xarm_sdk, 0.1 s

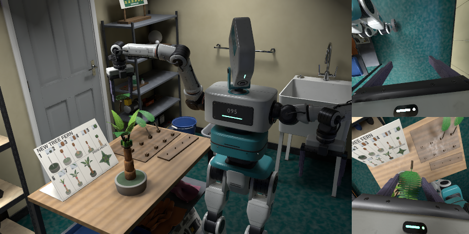R 281 -545 458, -4 -7 -100, -85 52 -1, 78. L 308 429 288, 0 0 -100, 0 100 0, 128. Base. Camera 1530 530 1069, -78 -47 -41, -50 86 -4
right.set_servo_cartesian([280.6, -544.7, 458.0, -179.7, -4.4, -121.6])
right.set_gripper_position(517)
left.set_servo_cartesian([308.2, 429.2, 287.7, 179.9, 0.0, -179.9])
left.set_gripper_position(850)
base.move(0.0, 0.0, 0.0)

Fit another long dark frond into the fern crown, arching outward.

right.set_servo_cartesian([304.0, -502.1, 482.0, -179.8, -3.7, -102.6])
right.set_gripper_position(450)
left.set_servo_cartesian([308.3, 429.2, 287.7, 180.0, 0.0, -179.9])
